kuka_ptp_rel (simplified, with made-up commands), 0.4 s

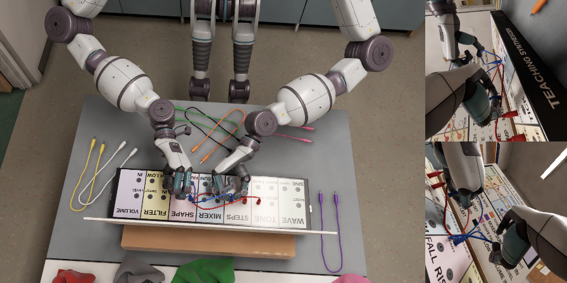R joints 41 42 -60 106 -44 -39 63, 751 -122 150, 83 -12 -54, 51 54 67, 12, tips 24 36 133, 26 81 135, 8 54 93. L joints 44 37 -62 104 -12 -33 -6, 738 52 105, 88 19 -44, -25 96 -9, 0, tips 24 -42 134, 27 -68 136, 9 -56 78. Torso joints 554. Base. Camera 1060 -17 1194, -43 0 -90, -6 100 3

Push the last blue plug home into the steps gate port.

L: PTP_REL {A1 1.66, A2 0.53, A3 -1.52, A4 -0.32, A5 4.26, A6 -0.61, A7 -0.51}
